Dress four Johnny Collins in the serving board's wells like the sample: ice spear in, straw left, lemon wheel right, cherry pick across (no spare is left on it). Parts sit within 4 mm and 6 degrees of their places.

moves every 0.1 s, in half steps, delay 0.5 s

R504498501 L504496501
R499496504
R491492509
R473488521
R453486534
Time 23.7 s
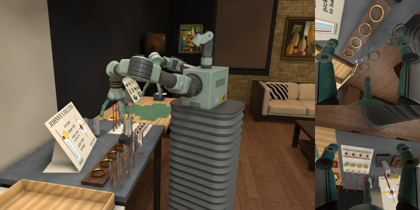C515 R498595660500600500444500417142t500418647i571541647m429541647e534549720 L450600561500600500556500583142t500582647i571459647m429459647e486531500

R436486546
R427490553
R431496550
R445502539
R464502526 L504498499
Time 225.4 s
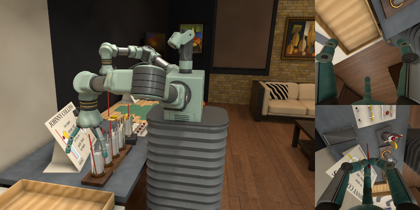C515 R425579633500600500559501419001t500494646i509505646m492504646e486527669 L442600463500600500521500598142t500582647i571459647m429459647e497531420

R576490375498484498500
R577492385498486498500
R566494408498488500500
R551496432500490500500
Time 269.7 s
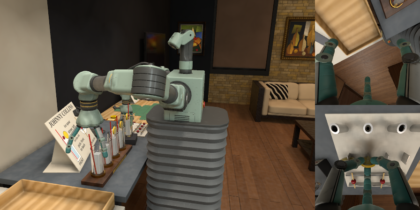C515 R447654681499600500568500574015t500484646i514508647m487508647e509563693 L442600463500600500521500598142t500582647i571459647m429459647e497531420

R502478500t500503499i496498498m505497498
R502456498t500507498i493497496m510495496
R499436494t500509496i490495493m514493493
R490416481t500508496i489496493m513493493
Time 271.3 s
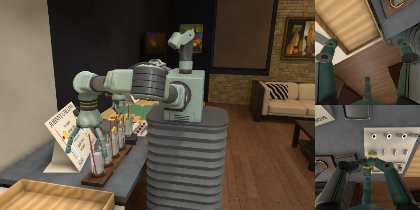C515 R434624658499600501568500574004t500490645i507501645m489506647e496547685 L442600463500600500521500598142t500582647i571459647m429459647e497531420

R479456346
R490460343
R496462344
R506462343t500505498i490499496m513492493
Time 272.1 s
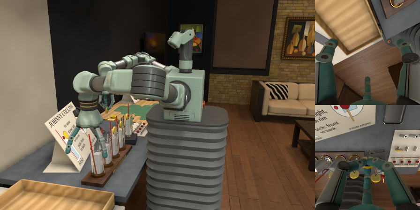C515 R424605615500600500568500574004t500490645i507501645m489506647e474536661 L442600462500600500521500598142t500582647i571459647m429459647e497531420

R543464348498498498500
R549470351
R555480356
R555506370
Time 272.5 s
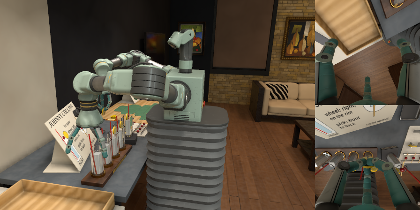C515 R425600592500600500568500574004t500490645i507501646m488506647e466532647 L442600462500600500521500598142t500582647i571459647m429459647e497531420

R550536391
R538568424i490500495m514492492
R524586457
R513584479
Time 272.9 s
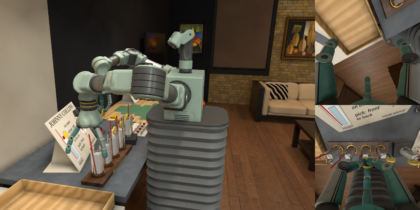C515 R431595569500600500567500574004t500490645i507501646m488506647e461529630 L442600462500600500521500598142t500582647i571459647m429459647e497531420

R507568493
R504542499
hold
R504506502500500502500
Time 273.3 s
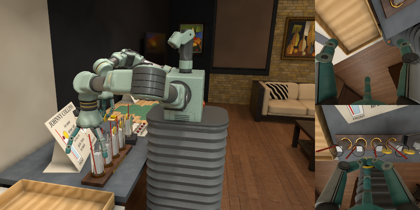C515 R437601553501600500567500574004t500490645i507501646m488506647e458534619 L442600462500600500521500598142t500582647i571459647m429459647e497531420

hold
hold
R504498502
hold
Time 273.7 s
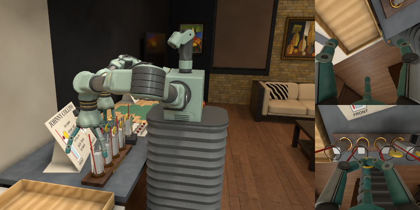C515 R438611551501600500567500574004t500490645i507502646m488506647e456540618 L442600463500600500521500598142t500582647i571459647m429459647e497531420

hold
R502502502501500496500
R500508502499502494500
R498518504499502490500
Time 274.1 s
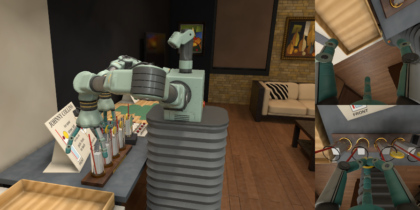C515 R438612551500600500567500574004t500490645i507502646m488506647e456540618 L442600462500600500521500598142t500582647i571459647m429459647e497531420

R498526504498502488500
R499532504
R502534502
R502534502
R504530502i490501496
R504524502
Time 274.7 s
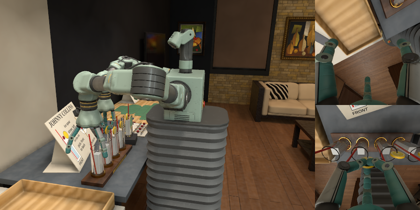C515 R438613551503600499568498574004t500490645i507502646m488506647e455542618 L442600462500600500521500598142t500582647i571459647m429459647e497531420

R504520502
hold
hold
hold
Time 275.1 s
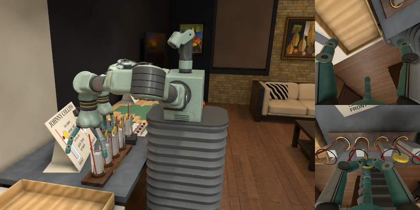C515 R437619551507600499568496573004t500490645i507502646m488506647e455546618 L442600462500600500521500598142t500582647i571459647m429459647e497531420

hold
hold
Rm515492491
hold
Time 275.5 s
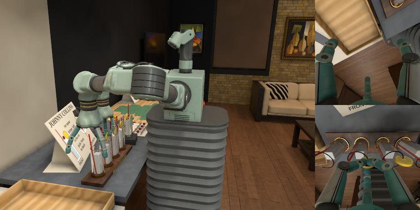C515 R437622551507600499568496573004t500490645i507502646m488506647e454548618 L442600462500600500521500598142t500582647i571459647m429459647e497531420

hold
R503498504
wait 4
Rt500502499i495501498m508496496
Rt500499500i499500500m501500500
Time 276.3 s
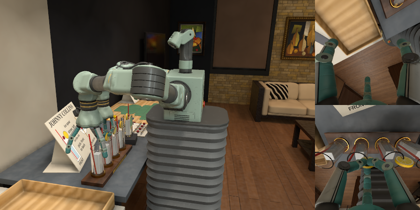C515 R437622551507600499568496573004t500490645i507502646m489506647e454548618 L442600462500600500521500598142t500582647i571459647m429459647e497531420

Rt500498500i501501500m499501500
R504496502t500497500i502502500m498501500
R504488502t500496500i503503500m497502499
R504476502t500492500i510507500m494504499
R502452500t500487501i516511500m489507499
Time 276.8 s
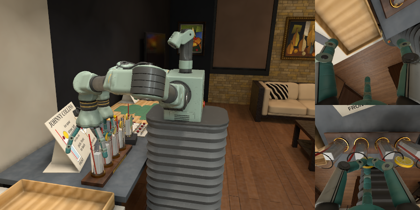C515 R438622551507600499568496573005t500490645i507502646m488506647e454548618 L442600462500600500521500598142t500582647i571459647m429459647e497531420

R502428500i513509501m492505500
R502402500t500492501
R504388501
R504394502i501501500
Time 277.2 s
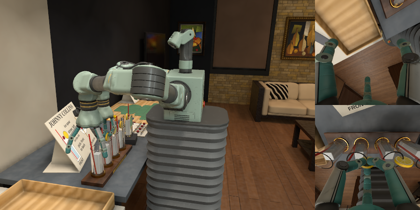C515 R438622552507600499568496573011t500486645i509503646m485508647e454547618 L442600462500600500521500598142t500582647i571459647m429459647e497531420

R504414502
R504444502
hold
hold
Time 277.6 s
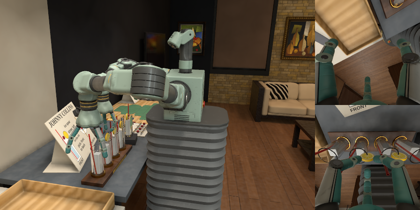C515 R437612551507600499568496573037t500474647i523513647m477513646e456540619 L442600462500600500521500598142t500582647i571459647m429459647e497531420

hold
hold
hold
B499503500
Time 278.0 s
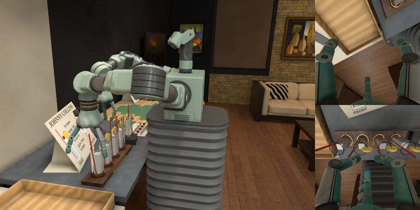C515 R437599552507600499568496573038t500473647i523513647m477513647e458533618 L442600462500600500521500598142t500582647i571459647m429459647e497531420

B497511499
B494523499
B491534498
B488544498
B486551497
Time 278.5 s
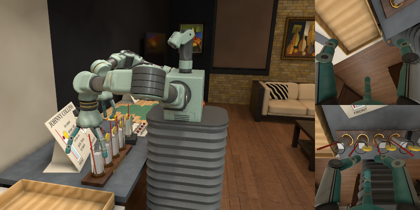C515 R437598551507600499568496573038t500473647i523513647m477513647e458532618 L442600462500600500521500598142t500582647i571459647m429459647e497531420

B485555497
B485555497
B486551498
B488544498
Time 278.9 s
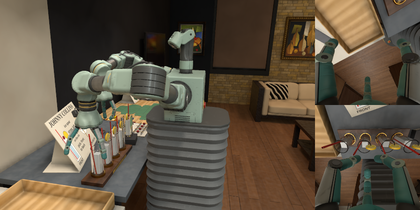C515 R438599543507600498568497573038t500473647i523513647m477513647e459532606 L442600454500600499521501598142t500582647i571459647m429459647e497531407

B491535498
B494524498
B497512499
hold
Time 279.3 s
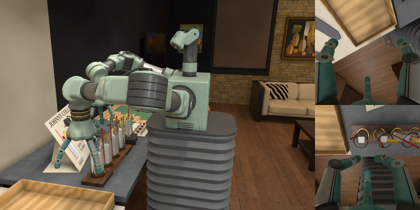C515 R439598519507600499569496573038t500473647i523513647m477513647e461532585 L442600430500600500522500598142t500582647i571459647m429459647e497531386

hold
hold
hold
hold
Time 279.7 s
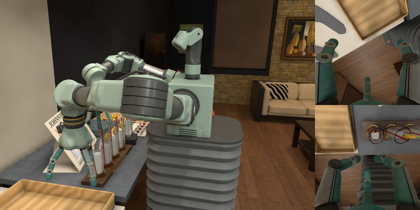C515 R440599507507600499569496572038t500473647i523513647m477513647e462532575 L442600418500600500522500597142t500582647i571459647m429459647e496530375

hold
hold
hold
hold
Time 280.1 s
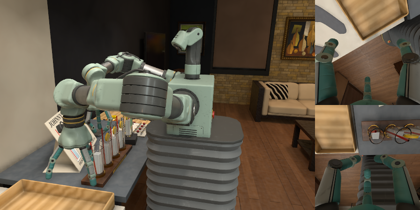C515 R440599509507600498569497572038t500473647i523513647m477513647e461532574 L442600420500600499523501597142t500582647i571459647m429459647e497531375

R501496506500508500500
R498496504502520500500
R489494507504540501500
R482494512506558501500
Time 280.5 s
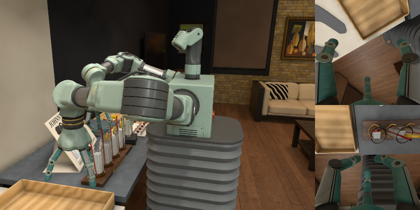C515 R440599507507600499569496572038t500473647i523513647m477513647e461532574 L442600418500600500522500597142t500582647i571459647m429459647e497531375

R475494519508574499500
R473494523508584499500
R473496525508590497500
R473498525508592497500
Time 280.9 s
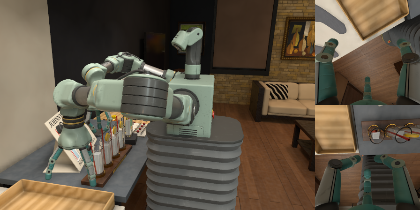C515 R439598508507600499573496569038t500473647i523513647m477513647e461532574 L442600419500600500522500597142t500582647i571459647m429459647e497531375

R471502523506594497500
R471504523507594495500
R471506523507594495500
R471508525507592493500
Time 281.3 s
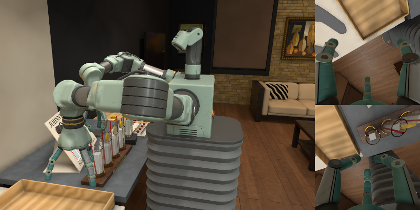C515 R435598510507600500592494538038t500473647i523513647m477513647e461532574 L442600418500600500522500597142t500582647i571459647m429459647e497531375

R471510523505588493500
R473512523505584493500
R480510518503568494500
R486506514502552496500
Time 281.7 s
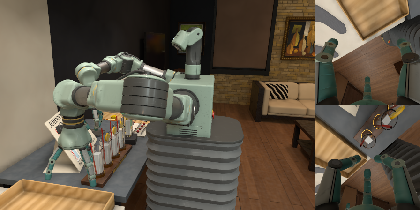C515 R431598513509600500599491490038t500473647i523513647m477513647e461534575 L442600418500600500522500597142t500582647i571459647m429459647e497531375

R493504509
R497500506500516500500
hold
hold
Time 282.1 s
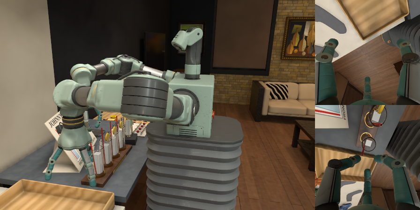C515 R426600517512599497584488447038t500473647i523513647m477513647e460537576 L442600419500600500522500597142t500582647i571459647m429459647e497531375

hold
hold
hold
hold
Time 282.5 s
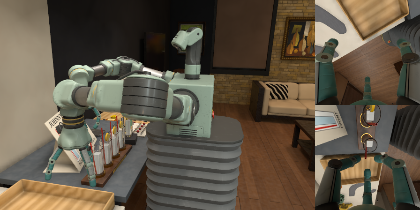C515 R424601518513599496573488433038t500473647i523513647m477513647e460538576 L442600418500600500522500597142t500582647i571459647m429459647e497531375

hold
R504504501t500505500i496498500m504498500
R506510501
R506524499t500505500i496498500m504498500
R506534499t500505500i496497500m504497500
R504542499t500505500i496497500m504497500
R504546501t500505500i496498500m504497500
R504540501t500505500i495498500m505498500
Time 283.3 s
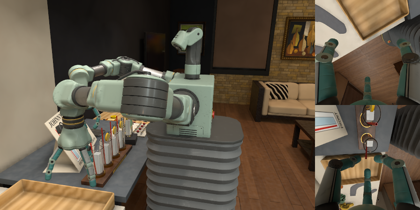C515 R424602518513599496573488433032t500476647i521512647m479512647e460538577 L442600418500600500522500597142t500582647i571459647m429459647e497531375

R504530502t500505500i495498500m505498500
Rt500505500i495497500m505498500
Rt500505500i495497500m505497500
Rt500505500i495497500m505497500
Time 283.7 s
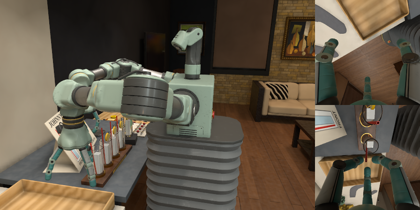C515 R425607517513599496573487433022t500482647i517509647m483509647e459542577 L442600418500600500522500597142t500582647i571459647m429459647e497531375

Rt500505500i495497500m505497500
Rt500505500i495497500m505497500
Rt500501499i498499499m502499499
Rt500504497i494497496m506496496
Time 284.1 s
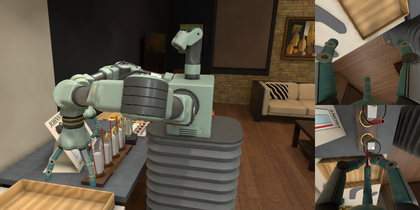C515 R425611517513599496573488433010t500488647i512507647m489507647e458545577 L442600418500600500522500597142t500582647i571459647m429459647e497531375

Rt500506496i492495494m508495494
Rt500506497
Ri493496496m507496496
hold
